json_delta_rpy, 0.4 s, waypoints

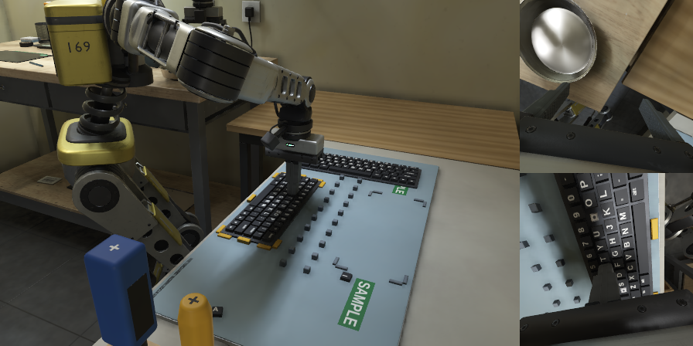R 320 -324 35, 0 0 -100, -73 69 0, 0. L 279 316 236, 0 0 -100, 87 -50 0, 110. Base. Camera -3 -1070 452, 29 86 -43, 95 -32 0

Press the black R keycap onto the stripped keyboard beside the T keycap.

{"right": {"position": {"x": 0.0, "y": 0.0, "z": -10.0}, "rotation": {"roll": 0.1, "pitch": 0.0, "yaw": -0.8}}, "left": {"position": {"x": -0.9, "y": -0.5, "z": -0.2}, "rotation": {"roll": 0.0, "pitch": -0.1, "yaw": -0.9}}, "base": {"forward": -0.1, "left": 0.0, "turn_left": 0.0}}
